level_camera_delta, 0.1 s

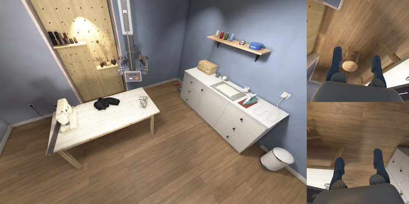R -246 1150 2426, 0 100 0, 67 0 74, 72. L -545 1149 2409, 0 100 0, 74 0 -67, 72. Base. Camera 1303, 0 68 74, 100 0 0

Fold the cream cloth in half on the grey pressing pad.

R500500499500500500500 L500500500500500500500 B471443467
